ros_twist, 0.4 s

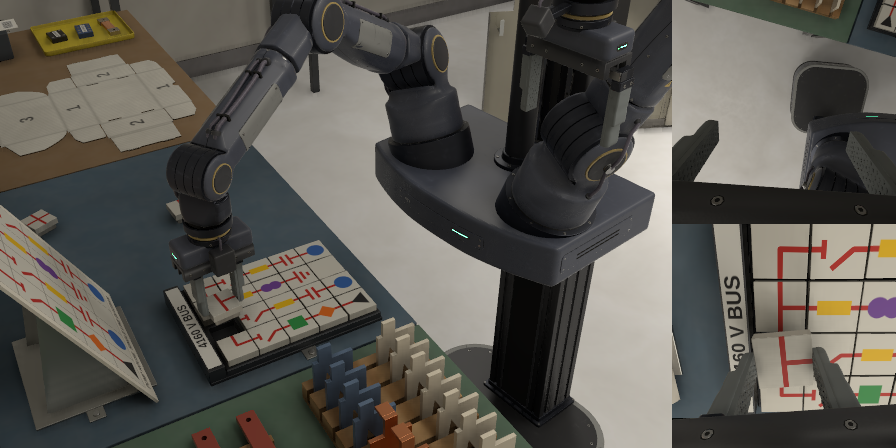R 613 -7 73, 0 0 -100, -100 8 0, 47. L 282 322 394, 0 0 -100, 0 -100 0, 110. Base. Camera 1010 849 850, -48 -66 -57, -80 60 -4

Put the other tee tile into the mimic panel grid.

right_twist: {linear: {x: 0.006, y: 0.023, z: -0.009}, angular: {x: -0.01, y: 0.00, z: -0.15}}
right_gripper: {position: 0.037}
left_twist: {linear: {x: 0.000, y: 0.000, z: 0.000}, angular: {x: 0.00, y: 0.00, z: 0.00}}
left_gripper: {position: 0.110}
cmd_vel: {linear: {x: 0.000, y: 0.000}, angular: {z: 0.000}}
